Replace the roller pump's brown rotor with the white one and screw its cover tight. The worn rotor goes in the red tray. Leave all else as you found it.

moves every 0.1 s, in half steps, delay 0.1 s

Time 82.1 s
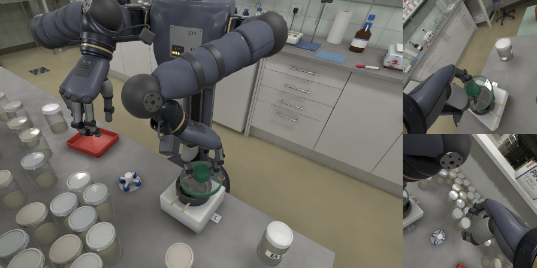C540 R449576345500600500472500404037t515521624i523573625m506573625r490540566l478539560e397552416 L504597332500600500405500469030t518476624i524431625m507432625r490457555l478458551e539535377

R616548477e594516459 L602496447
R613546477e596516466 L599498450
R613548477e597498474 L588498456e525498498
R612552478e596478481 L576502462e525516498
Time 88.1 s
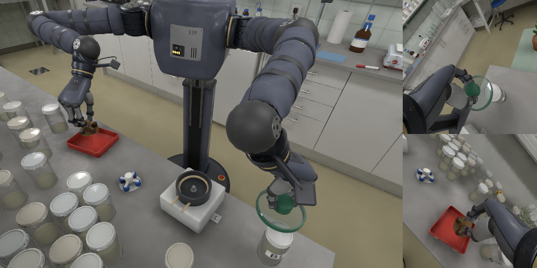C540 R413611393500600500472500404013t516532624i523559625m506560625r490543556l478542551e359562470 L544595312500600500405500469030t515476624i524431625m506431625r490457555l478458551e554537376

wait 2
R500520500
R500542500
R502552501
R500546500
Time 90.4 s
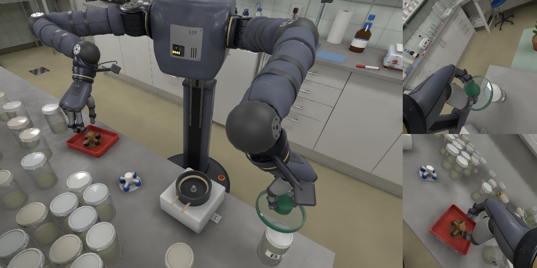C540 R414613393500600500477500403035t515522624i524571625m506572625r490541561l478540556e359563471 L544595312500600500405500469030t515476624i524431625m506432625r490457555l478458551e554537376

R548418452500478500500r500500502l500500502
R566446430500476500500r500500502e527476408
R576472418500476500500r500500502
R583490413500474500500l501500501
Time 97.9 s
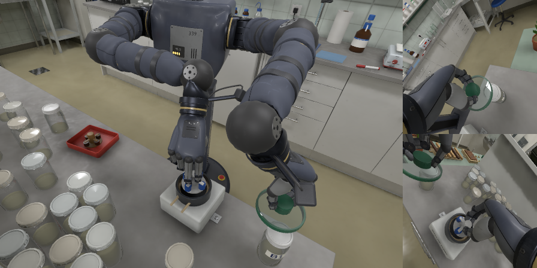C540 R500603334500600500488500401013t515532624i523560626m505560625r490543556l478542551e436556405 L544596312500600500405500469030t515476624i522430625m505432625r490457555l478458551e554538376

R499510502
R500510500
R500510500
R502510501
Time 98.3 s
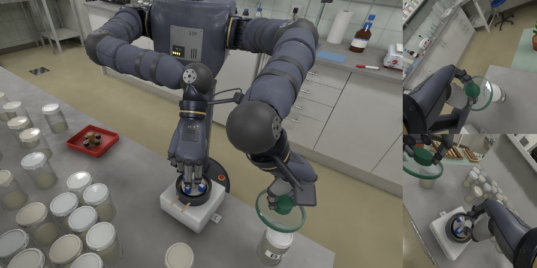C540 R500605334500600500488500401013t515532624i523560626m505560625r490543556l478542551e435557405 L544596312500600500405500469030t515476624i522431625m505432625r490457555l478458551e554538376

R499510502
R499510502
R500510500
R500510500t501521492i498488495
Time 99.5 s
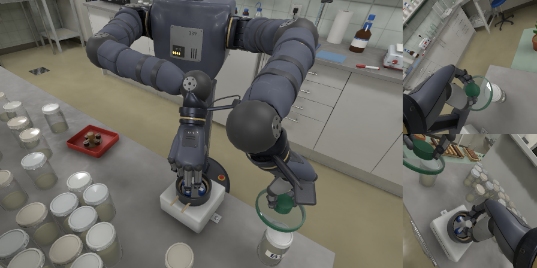C540 R500609334500600499488499401013t515532624i523559625m505560625r490543556l478542551e435559405 L544595312500600500405500469030t514476624i524431625m506432625r490457555l478458551e554538376

hold
R500502500
Rt502520493i498489496m500491496
R500502500502500501500t501510497i499495498m500496498
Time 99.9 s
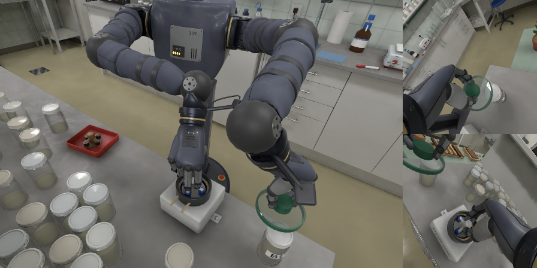C540 R500609334500600499488499401013t515532624i523559625m505560625r490543556l478542551e435559405 L544595312500600500405500469030t514476624i524431625m506432625r490457555l478458551e554538376

Rt500499500i500501500m500501500
R500500500500498500500t500498500i500502500m500502500
Rt500498500i500503500m500503500
R500500500500498500500t500497500i500504500m500504500
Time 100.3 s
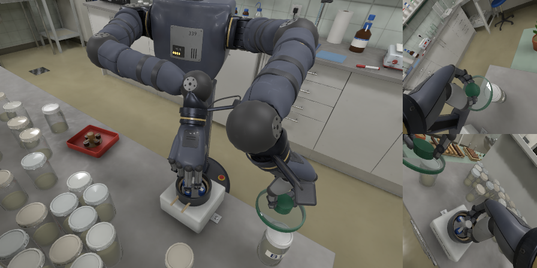C540 R500609334500600500488500401016t515530624i524560625m505561625r490543556l478542551e436559405 L544595312500600500405500469030t514476624i524431625m506432625r490457555l478458551e554538376

Rt500492500i500509500m500510500r500498502l500499502 Lt506457480i496525490
R500486500500498500500t500492500i500509500r500499504l500499503
R499464502t500495500r500498507l501498506
R489442507m501502500r500499506l500499504 L486498507
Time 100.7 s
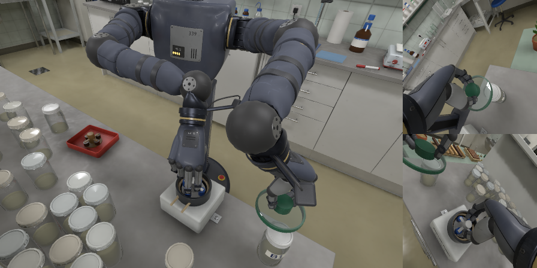C540 R500608334500600500490500400031t515523624i524569625m506570625r490542557l478541552e435558405 L544596312500600500405500469030t514476624i522431625m505432625r490457555l478458551e554538376

R477430515m501501500r500499503 L465498520
R450438529r500500502l500500502 L438498534
R419458547500502500500r500500502 L416498545
R400478557 L397498552e466488503
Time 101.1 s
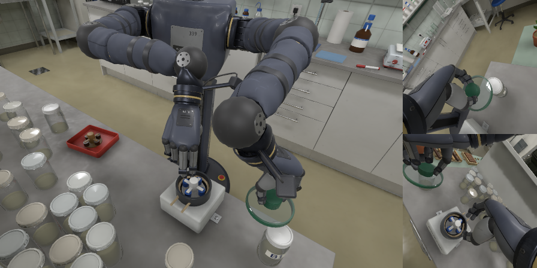C540 R495596337500600500490500400035t515521624i524572625m506572625r490541563l478540556e428551406 L538596315500600500405500469030t514476624i522431625m505432625r490457555l478458551e553537376

R395490561r500500502l501500502e387502536 L386498559e453488503
R396498562503502500500 L390500557e448492503
R399502562 L401504553e448500503
R407502558 L419512544e453506503
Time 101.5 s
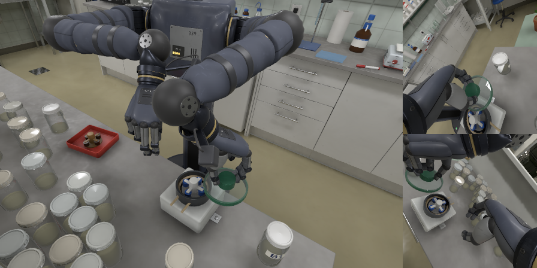C540 R476592348500600499489499401036t515521624i524572625m506572625r490541565l479540559e404550413 L517595325500600499405500470030t514476624i522431625m505432625r490457555l478458551e544534376

R417502550 L437522536e460512501
R431500542l500499500 L459526521
R445500535 L484528507
R458500525 L499520502
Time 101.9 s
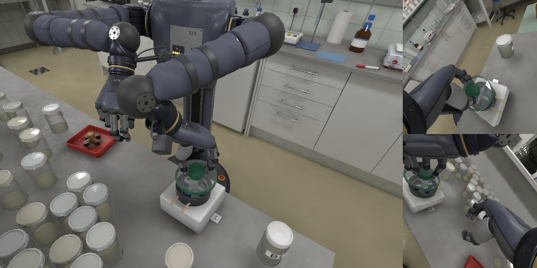C540 R457593360500600500488500401036t515521624i524572625m506572625r490541566l479540559e387551424 L501599334500600500405500469030t514476624i522431625m505432625r490457555l478458551e535536377

R472502515
R485500508
R493500505
hold
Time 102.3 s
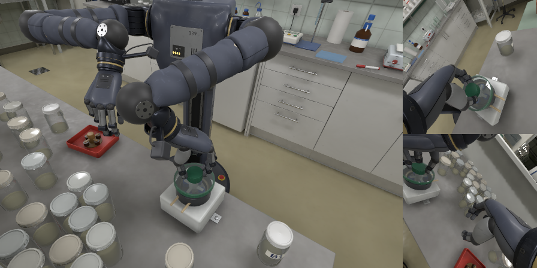C540 R449593365500600500489500401036t515521624i524572625m506572625r490541566l479539559e381552429 L500602335500600500405500469030t514476624i522431625m505432625r490457555l478458551e535538376

L501500498
hold
hold
hold
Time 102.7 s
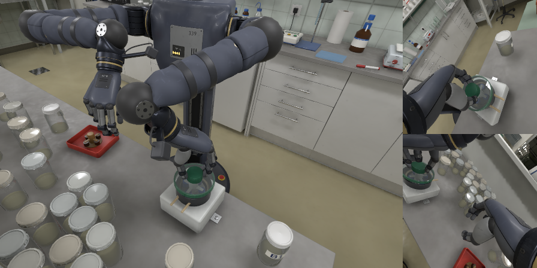C540 R448593365500600500489500401036t515521624i524572625m506572625r490541566l479539559e381552430 L500602334500600500405500469030t514476624i522431625m505432625r490457555l478458551e535538376

L499502502
L499506502
L499510502
L499510502t504457480i499525491
L499510502
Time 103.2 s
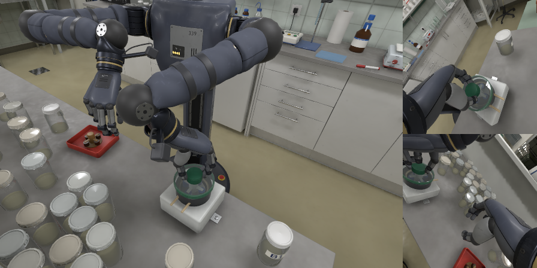C540 R448593365500600500489500401036t515521624i524572625m506572625r490541566l479539559e381552430 L500603335500600500405500469030t514476624i522431625m505432625r490457555l478458551e535539376

L500508500
L500508500
L500508500
L500510500
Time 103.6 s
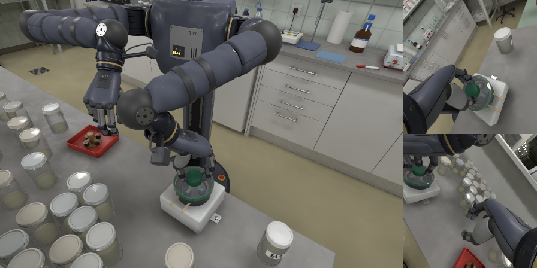C540 R448593365500600500489500401036t515521624i524572625m506572625r490541566l479539559e381552430 L500605335500600500405500469029t513476624i524432625m506432625r490457555l478458551e535540376

L500510500
L500510500
L500514500
L500516500t507457481
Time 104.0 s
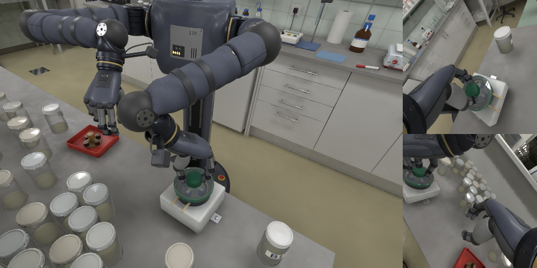C540 R448593365500600500489500401036t515521624i524572625m506572625r490541566l479539559e381552429 L500606335500600499405500469029t513476624i524432625m506432625r490457555l478458551e534541376

L500502497500500500500
hold
L500502500
L500502500
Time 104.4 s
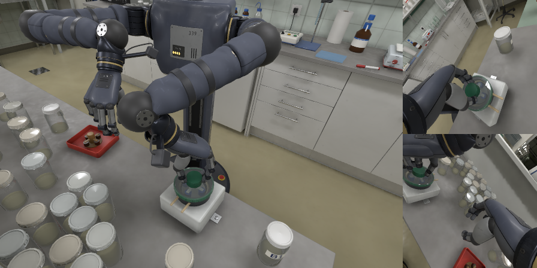C540 R448593365500600500489500401036t515521624i524572625m506572625r490541566l479539559e381552429 L500606335500600499405500469029t513476624i524432625m506432625r490457555l478458551e534541376

hold
Lt508456480
hold
L500502500502522501500
L500504500502556501500
L501504498500584500500
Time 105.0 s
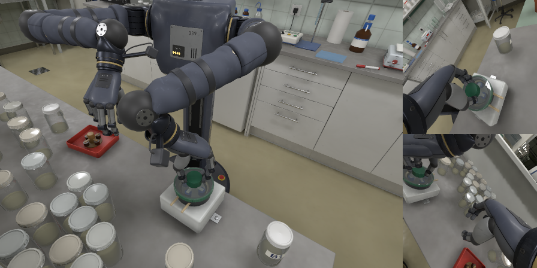C540 R448593365500600500489500401036t515521624i524572625m506572625r490541566l479539559e381552430 L500606335500600500403500475029t514476624i524432625m506432625r490457555l478458551e535540376

L501504498500600500500e550460505
L500504497500608500500
L500504497500612500500e572464510
L500504497500612500500
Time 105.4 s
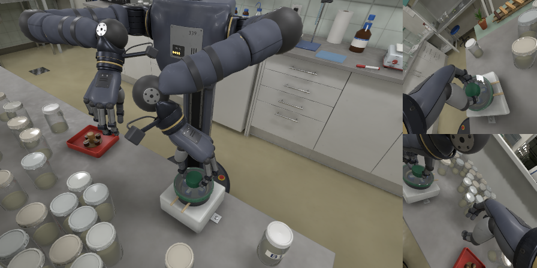C540 R448593365500600500489500401036t515521624i524572625m506572625r490541566l479539559e381552430 L500606335500600500409500542030t515476624i524432625m506432625r490457555l478458551e546532377

L498506499500612500500
L498506499500612500500e597494518
L498506499500612500500
L497504500500610500500e592510524
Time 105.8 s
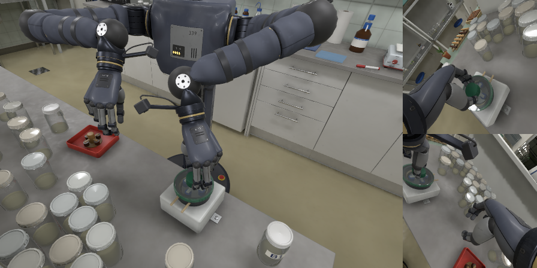C540 R448593365500600500489500401036t515521624i524572625m506572625r490541566l479539559e381552429 L500607335500600500468500595030t515477624i524432625m505432625r490457555l478458551e565529380

L497504500500606500500
L499506502500596500500
L499506502500580500500e544514516
L499506502502570501500
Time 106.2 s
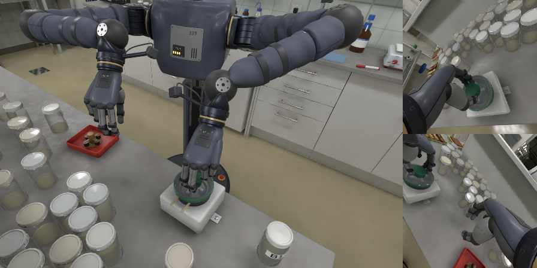C540 R449593365500600500489500401036t515521624i524572625m506572625r490541566l479539559e381552429 L500607334500600500542500591029t515476624i524431625m505432625r490457555l478458551e582532385

L499504502502566501500
L499504502500566500500e523548498
L499504502499566502500e519572493
L499504502502566501500e512586489
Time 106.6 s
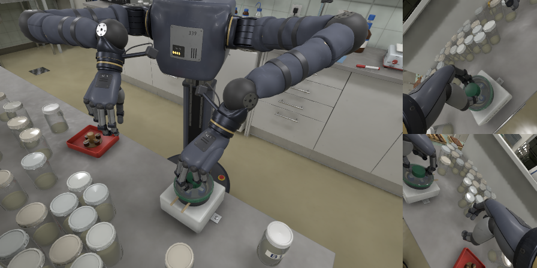C540 R448593365500600500489500401036t515521624i524572625m506572625r490541566l479539559e381552430 L500607334501600500580500560030t515477624i524432625m505433625r490457555l478458551e587537386

L499504502502574501500e493586484
L499504502500584500500e472582477
L499504502500594500500
L500504503503602500500
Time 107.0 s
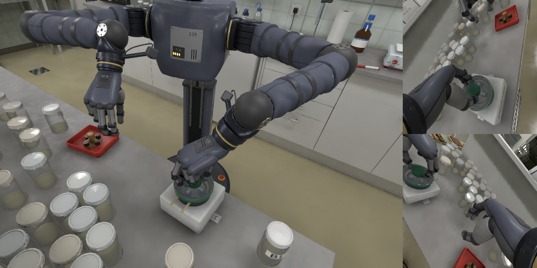C540 R448593365500600500488500401036t515521624i524572625m506572625r490541566l479539559e381552430 L500607334500600499599500510029t516477624i524432625m505433625r490457555l478458551e586554383

L500504503503608500500i496525490m500520491
L500504503500612500500e389504465
L500504503500612500500
L500502503501612498500e369486479
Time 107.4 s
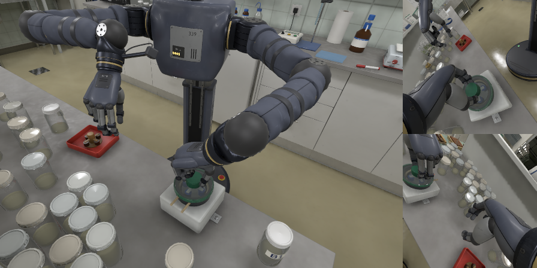C540 R448593365500600500489500401036t515521624i524572625m506572625r490541566l479539559e381552430 L500607334500600500584500446030t516477624i523431625m506433625r490457555l478458551e567559376

L502502501501606498500
L502502501501588498500
Re499500502 L502502501501568498500e425476505
L502502501501542498500t502456480i498525491
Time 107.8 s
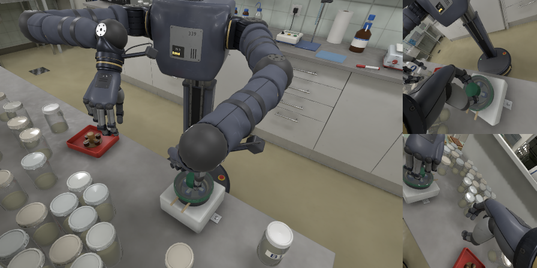C540 R448593365500600500489500401036t515521624i524572625m506572625r490541566l479539559e381552429 L500607335499600499516500401030t517477624i522431625m506433625r490457555l478458551e543557373

hold
L503502500500504500500
hold
L500500500
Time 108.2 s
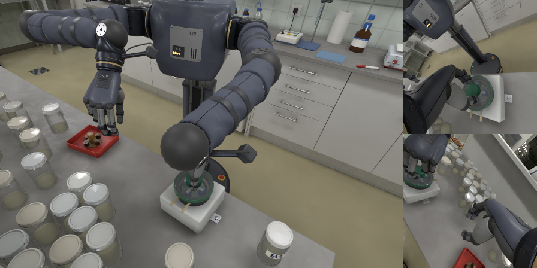C540 R448593365500600500489500401036t515521624i524572625m506572625r490541566l479539559e381552429 L500607335499600500497500400030t516477624i522431625m506433625r490457555l478458551e538554374

L500500500
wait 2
Lt502457481i498523492m500518492
Lt500478494i499512497m500509497
L500500500500498500500t500501500i500499500m499500500
Lt500502500i500499500m500499500
L500500500500498500500t500503500i500497500m500498500
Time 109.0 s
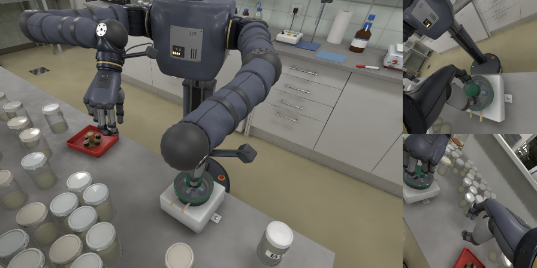C540 R448593365500600500489500401036t515521624i524572625m506572625r490541566l479539559e381552429 L500607335500600500498500400031t516478624i522430625m506432625r490457555l478458551e538554374

Lt500503500i500497500m500497500
L503500500500494500500t500508500i500491500m500492500r500502502l500501502
L503498500500466500500t499505500i501493500m500492500r500501503l500501503e529492496
L502498501500434500500t499502500i501497500m501495500r500502507l501502506
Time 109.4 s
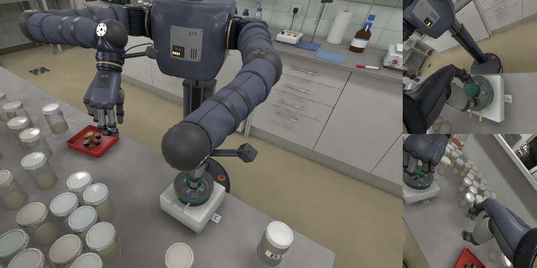C540 R448593365500600500489500401036t515521624i524572625m506572625r490541566l479539559e381552430 L500607335500600500500500400041t516482624i523426625m506428625r490457556l478458551e539554374

L502496501500412500500i501501500l500501504
L502496501500400503500t500498500r500501503l500500503
L503496500500394503500t500499500r500500502l500500502e625492516
L502498501502392501500r500500502
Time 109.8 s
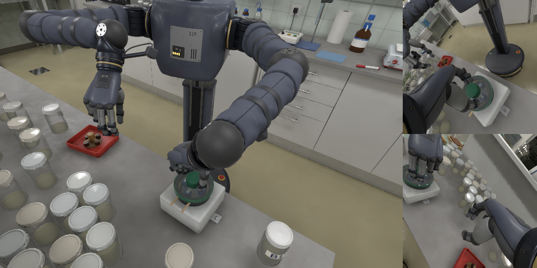C540 R448593365500600500489500401036t515521624i524572625m506572625r490541566l479539559e381552430 L500606335500600499556499417047t515484624i524423625m507423625r490459562l478460556e557553374

L499498502500392500500e610476534
L499498502499394502500r500500502l500500501
L499498502499400502500r500500502e574462536
L499500502500408503500
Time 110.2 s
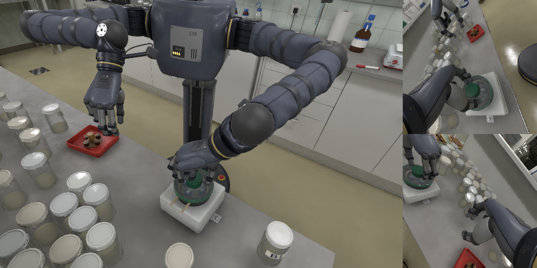C540 R448593365500600500489500401036t515521624i524572625m506572625r490541566l479539559e381552430 L500606334501600500598499481046t515484624i524423625m507423625r490459564l478460558e579549380

L499500502499420502500l501501501
L499500502499430502500e510440519
L499498502499436502500e490426515
L500498500500440500500
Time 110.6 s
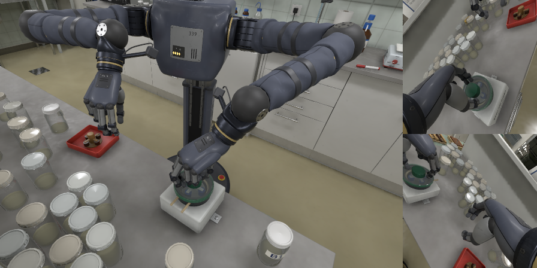C540 R448593365500600500489500401036t515521624i524572625m506572625r490541566l479539559e381552430 L500606335500600500592500540046t515484624i524423625m507423625r490459566l479461559e586538386

L500500500502440501500e478450508
L499502502502440501500e487484500
L500502500500442500500e494512492
L500500497500434500500e493532484
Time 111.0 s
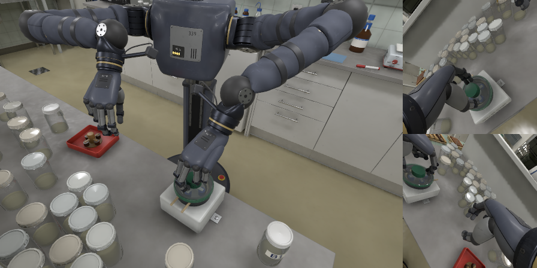C540 R448593365500600500489500401036t515521624i524572625m506572625r490541566l479539559e381552429 L500606335500600500566500575046t515484624i524423625m507423625r490459566l479461559e583528387

L500500497500416500500e476538475
L498500499500400500500
L497500500500394500500
L497500500498392499500e405490473
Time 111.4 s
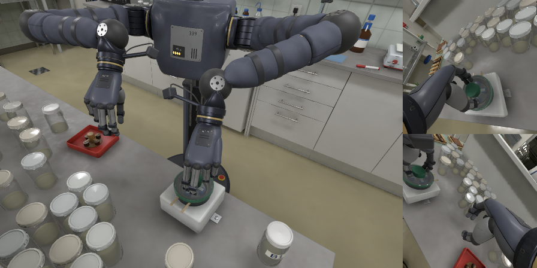C540 R449593365500600500489500401036t515521624i524572625m506572625r490541566l479539559e381552429 L500607335499600500513500599046t515484624i524423625m507423625r490459566l479461559e577534383

L500502500500392497500
L500502500501392498500e402504481
L500502500501392498500e404504487
L499502502500394500500
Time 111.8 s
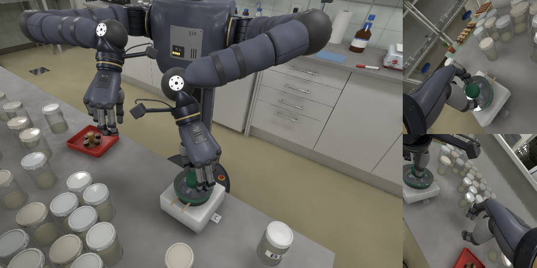C540 R448593365500600500489500401036t515521624i524572625m506572625r490541566l479539559e381552429 L500607334499600500438500579046t515484624i524423625m507423625r490459566l479461559e558533377

L499500502500394500500e423524493
L499502502502398501500
L500502500500414500500
L502502501501438498500
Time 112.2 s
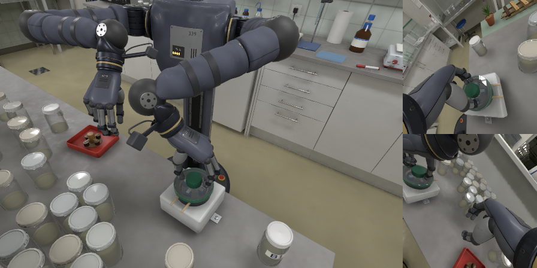C540 R448593365500600500489500401036t515521624i524572625m506572625r490541566l479539559e381552429 L500607335500600499402500521046t515484624i524423625m507423625r490459566l479461559e542538376

L500500500500468500500
hold
L502498501500500500500
hold
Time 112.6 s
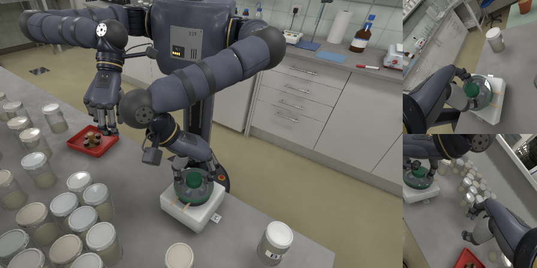C540 R448593365500600500489500401036t515521624i524572625m506572625r490541566l479539559e381552429 L500607335500600500401500483046t515484624i524423625m507423625r490459566l479461559e537542375

Lt500495500i500505500m500505500
hold
Lt500495500i500505500m500505500
Lt500496500i500505500m500505500
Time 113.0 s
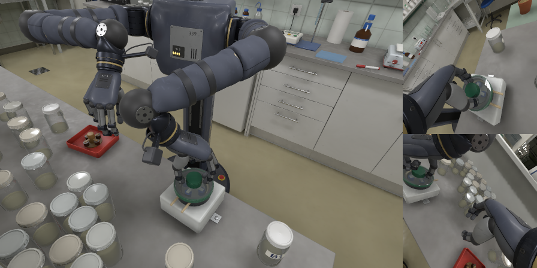C540 R448593365500600500489500401036t515521624i524572625m506572625r490541566l479539559e381552430 L500607335500600500401500483039t515481625i524426625m507426625r490459566l479461559e537542375

Lt500496500i500505500m500505500
Lt499501500i500505500m500505500
Lt500487497i499506499m499506498r500500499l500500499
Lt502469490i498513496m499513494r500500497l500500498
Lt505455480i497520493m499520491l501500497
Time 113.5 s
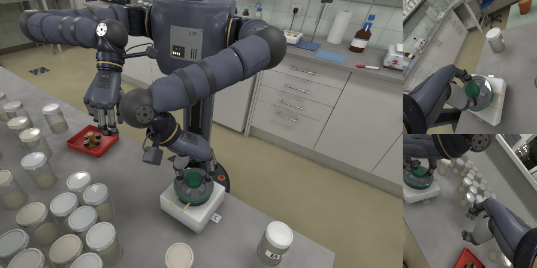C540 R448593365500600500489500401036t515521624i524572625m506572625r490541566l479539559e381552429 L500607335500600500401500484033t515479625i524431626m507431626r490459566l479461559e538542375

Lt505456480i498521493m499520491r500500497
L500498500500512500500t505456480i498523492m499522491r500500497l501499497
L502498501500542500500e519476503
L502498501500572500500r500500497l500500498
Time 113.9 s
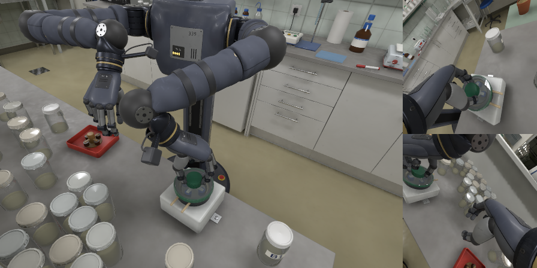C540 R448593365500600500489500401036t515521624i524572625m506572625r490541566l479539559e381552430 L500607335500600500401500487030t516476624i524432625m505431625r490460562l479461556e538542375

L500498500500592500500m500522490r500500497l500500498
L501500498500602500500e566466508
L501500498499606502500r499499497l500499498
L500498500500606500500
